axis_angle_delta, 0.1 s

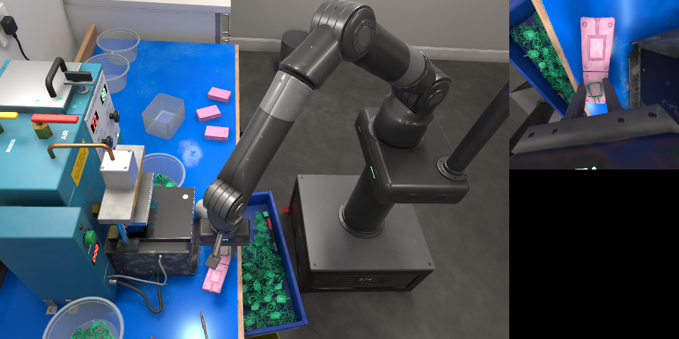R 583 391 21, 0 0 -100, 100 0 0, 33. Camera 591 801 856, -9 -62 -78, -100 4 8

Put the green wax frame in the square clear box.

position: 0.0 0.0 0.1; rotation: 0.22 0.96 0.20 0.2; gripper: 3.0
